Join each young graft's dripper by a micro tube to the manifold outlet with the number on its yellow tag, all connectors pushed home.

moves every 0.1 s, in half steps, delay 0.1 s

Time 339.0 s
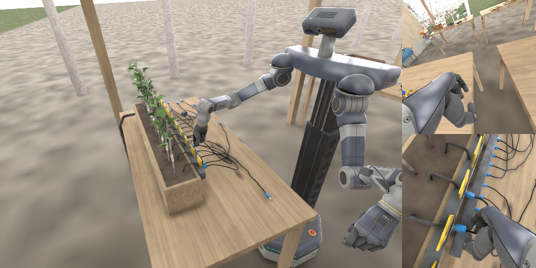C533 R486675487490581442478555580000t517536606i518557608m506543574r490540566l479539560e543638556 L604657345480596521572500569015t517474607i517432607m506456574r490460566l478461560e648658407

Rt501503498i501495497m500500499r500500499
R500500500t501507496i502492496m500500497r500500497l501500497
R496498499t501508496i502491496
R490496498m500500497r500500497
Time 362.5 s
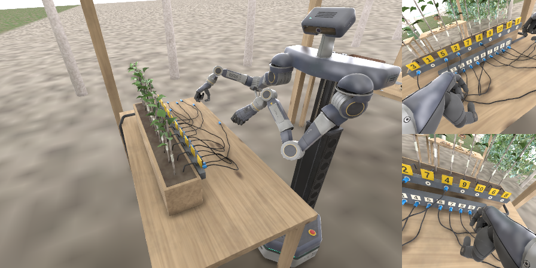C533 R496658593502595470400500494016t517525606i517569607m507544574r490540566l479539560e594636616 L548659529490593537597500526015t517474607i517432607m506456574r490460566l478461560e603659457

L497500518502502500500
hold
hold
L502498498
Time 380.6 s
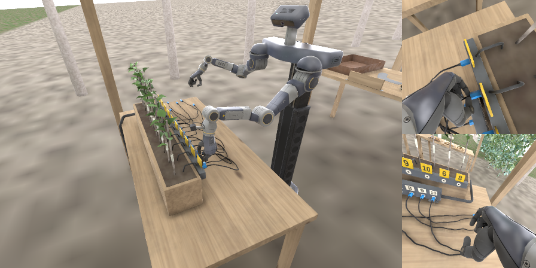C533 R480657667502596471400500494016t517525606i517569607m507544574r490540566l479539560e578636689 L491673468450581532457445571000t516464606i518441608m507457572r490459564l479461558e575638499

L524474494498506500500t501511502i499490499m499500502r500500502l500500502
L535466497495512503500t500506500
L545464501493518505500m500500502r500501501
L543468508491524504500
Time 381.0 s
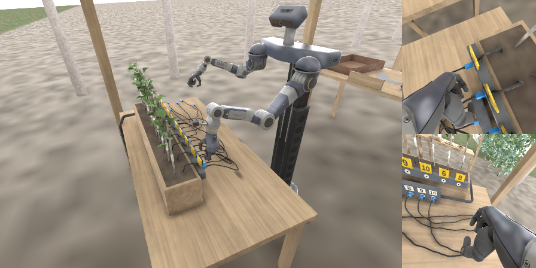C533 R480657667502596471400500494016t517525606i517569607m507544574r490540566l479539560e578636689 L497667467452581534464447577016t517475607i517431607m506457574r490459566l479461559e579643498

L538474515489528506500e530530492
L528480524489532506500
L518484532489532506500
L506488542489532506500
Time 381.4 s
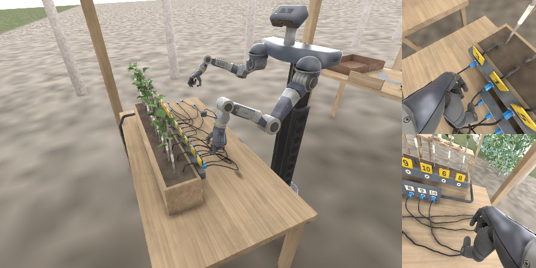C533 R480657667502596471400500494016t517525606i517569607m507544574r490540566l479539560e578636689 L504663472456582537485453587016t517475607i517431607m506457574r490460566l479461560e586650498

L499490549489532506500
L490492553486532508500
L485494556486532508500
L485496556489532506500
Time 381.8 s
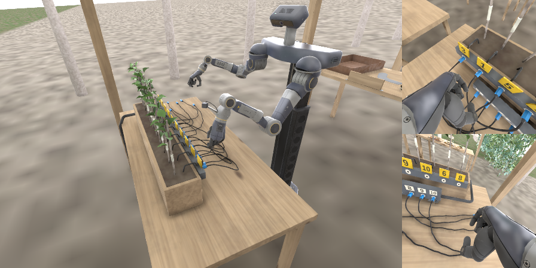C533 R480657667502596471400500494016t517525606i517569607m507544574r490540566l479539560e578636689 L501661484461584538509462592016t517475607i517431607m507457574r490460566l479461560e588653501

L485496556489532506500
L485496556488532508500
L485496556488532508500
L485494556486532508500
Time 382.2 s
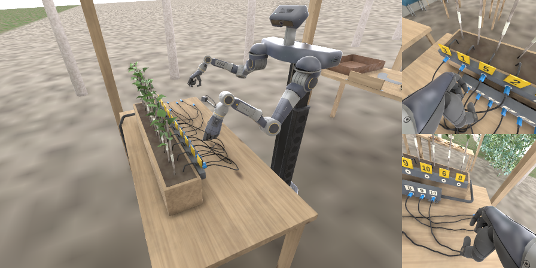C533 R480657667502596471400500494016t517525606i517569607m507544574r490540566l479539560e578636689 L498660497467586539534472590016t517475607i517431607m506457574r490460566l479461560e588655503

L485496556487532506500
L485496556489532506500
L485494556488532508500
L485494556488532508500e498498502
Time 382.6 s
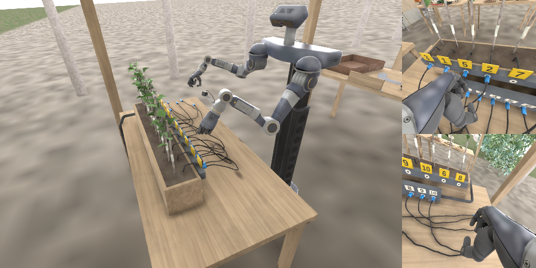C533 R480658667502596471400500494016t517525606i517569607m507544574r490540566l479539560e578636689 L494660510472588538556483581016t517475607i517431607m507457574r490460566l479461560e588656506

L485496558489532506500
L485496556489530506500
L487494557488530508500
L487494555488530508500
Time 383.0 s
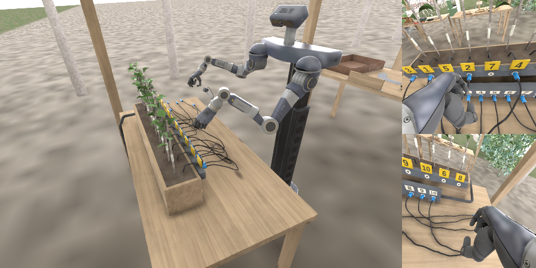C533 R480658667502596471400500494016t517525606i517569607m507544574r490540566l479539560e578636689 L490659524477591535576494564016t517475607i517431607m506457574r490460566l479461560e586655507

L488494551489528506500
L491496537491522504500
L495496524495514503500
L500498510500506502500
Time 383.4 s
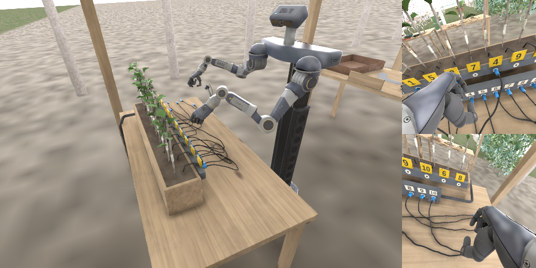C533 R480658667502596471400500494016t517525606i517569607m507544574r490540566l479539560e578636689 L488658532480592533585500553016t517475607i517431607m506457574r490460566l479461560e585654508

L502500500500502502500
hold
hold
hold
B501497499
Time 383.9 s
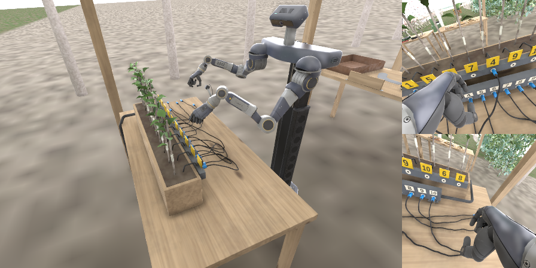C533 R480657667502596471400500494016t517525606i517569607m507544574r490540566l479539560e578636689 L488659532479592533585500553016t517475607i517431607m507457574r490460566l479461560e585654508

B502492497
B502485496
B503479494
B505473492
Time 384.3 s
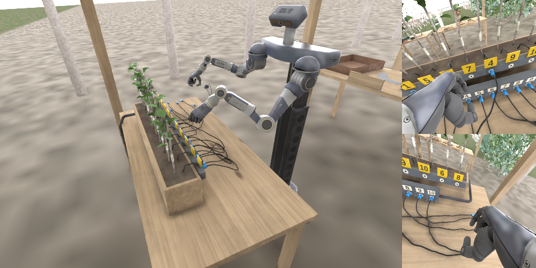C533 R478657673501596471400500496016t517525606i517569607m507544574r490540566l479539560e576636695 L484659538480592534586500552016t517475607i517431607m506457574r490460566l479461560e581654514

B506468490
B507464489
L502498500 B507459488
B508454486
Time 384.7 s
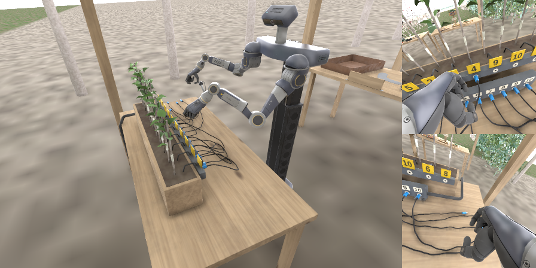C533 R472657692501596471400500499016t517525606i517569607m507544574r490540566l479539560e571636710 L473659556481592534587500549016t517475607i517431607m507457574r490460566l479461560e569654529

B508450485
B509447484
B510444483
B510442482
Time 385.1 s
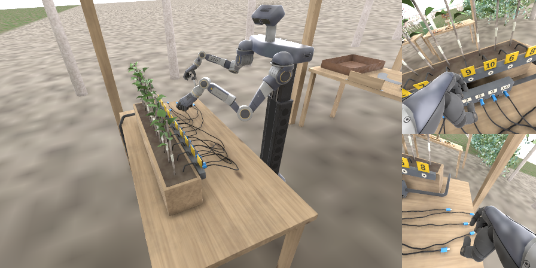C533 R466657716499596471400500503016t517525606i517569607m507544574r490540566l479539560e564636733 L461658581482592535589500545016t517475607i517431607m507457574r490460566l479461560e554654552

B510440482
B510438481
B511437481
B511437481
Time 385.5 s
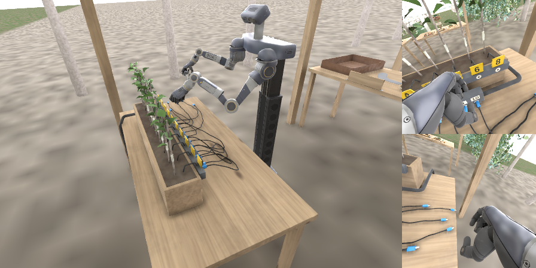C533 R459657748498596471400500509016t517525606i517569607m507544574r490540566l479539560e558636760 L447658613484592536592500540016t517475607i517431607m506457574r490460566l479461560e537654580

B510438481
B510439482
B510441482
B510443483
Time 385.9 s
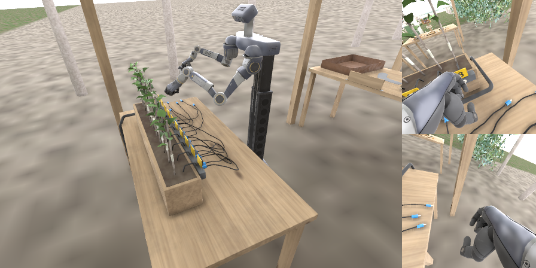C533 R453658785496596471401500515016t517525606i517569607m507544574r490540566l479539560e554636787 L432658652487592536594500534016t517475607i517431607m506457574r490460566l479461560e523654608

B509445483
B509448484
B508452485
B508457487
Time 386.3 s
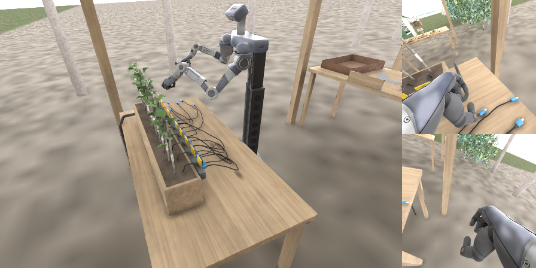C533 R451658811494596471402500520016t517525606i517569607m507544574r490540566l479539560e551636810 L424659678488592537596500530016t517475607i517431607m506457574r490460566l479461560e511654633

B507461488
B506466490
B505471492
B504476493
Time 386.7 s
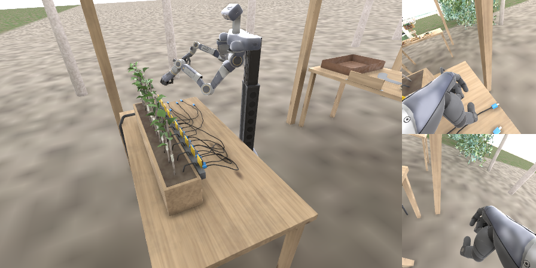C533 R450658831494596471403500523016t517525606i517569607m507544574r490540566l479539560e550636826 L418659699490592537596500526016t517475607i517431607m506457574r490460566l479461560e505654650

B503482494
B502488496
B501494498
hold
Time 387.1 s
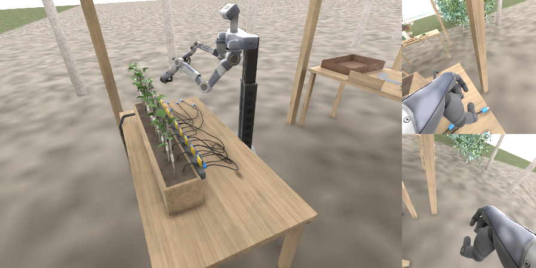C533 R450658840493596471403500524016t517525606i517569607m507544574r490540566l479539560e550636832 L416658709490592537597500525016t517475607i517431607m507457574r490460566l479461560e502654657

hold
hold
hold
hold
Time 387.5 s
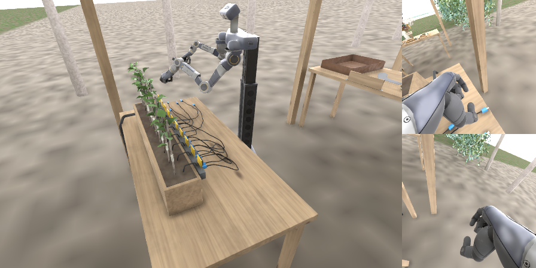C533 R450657839493596472403500524016t517525606i517569607m507544574r490540566l479539560e550636832 L416658708490592538597500525016t517475607i517431607m507457574r490460566l479461560e502654657

hold
hold
hold
hold
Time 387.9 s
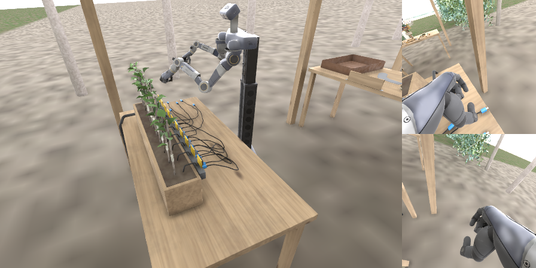C533 R450657840493596471403500524016t517525606i517569607m507544574r490540566l479539560e550636832 L416658708490592538597500525016t517475607i517431607m507457574r490460566l479461560e502654657

L502504498
L504536499500498500500
L505570497
L505592497500496500500
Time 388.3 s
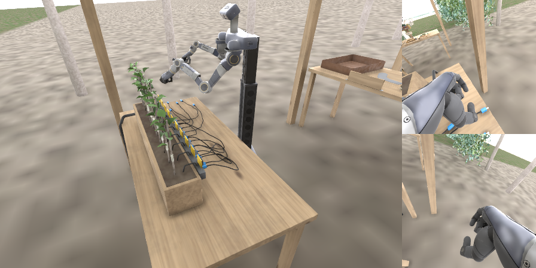C533 R450658840493596471403500525016t517525606i517569607m507544574r490540566l479539560e550636832 L417666708490592537597500526016t517475607i517431607m507457574r490460566l479461560e505657657

L507600497
L507602497500496500500
L505594495
L505580497
